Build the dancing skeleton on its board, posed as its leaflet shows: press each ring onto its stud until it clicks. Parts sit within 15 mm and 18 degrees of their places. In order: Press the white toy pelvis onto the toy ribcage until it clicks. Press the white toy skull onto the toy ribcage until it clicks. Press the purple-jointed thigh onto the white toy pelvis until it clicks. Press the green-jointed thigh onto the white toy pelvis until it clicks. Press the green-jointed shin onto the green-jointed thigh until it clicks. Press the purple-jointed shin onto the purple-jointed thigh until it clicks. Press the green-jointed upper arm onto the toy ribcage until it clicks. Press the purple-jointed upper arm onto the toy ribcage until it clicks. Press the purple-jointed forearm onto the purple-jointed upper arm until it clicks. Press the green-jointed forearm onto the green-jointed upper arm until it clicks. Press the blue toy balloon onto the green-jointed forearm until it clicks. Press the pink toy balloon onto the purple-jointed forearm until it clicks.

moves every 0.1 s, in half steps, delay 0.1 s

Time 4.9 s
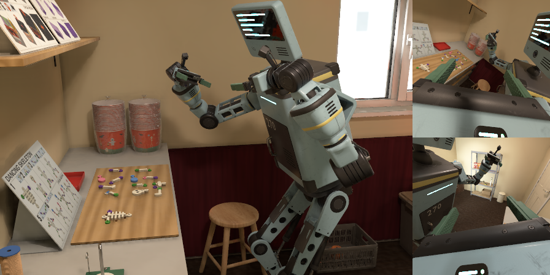C516 R489566681552511415421467448110e503620760 L531548568448516584579473554110e602605526

R501500501 B553539534
B552538533
B549537531
B547535530
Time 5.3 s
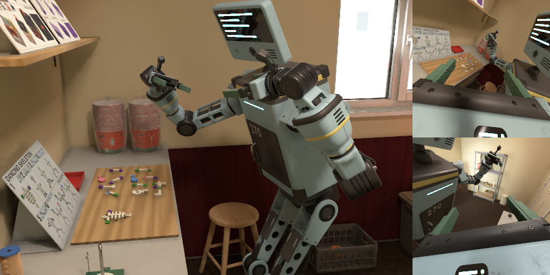C516 R470566648560511421427468440110e476620728 L524548540440516578573473562110e598605505

B543532528
B540529526
B536526523
B532523520
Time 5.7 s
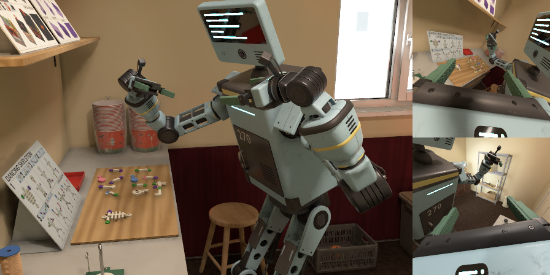C516 R458566619566511426432467434110e456620698 L520548516433516573568473568110e598605487

B526519517
B521515514
B516511510
B510507506
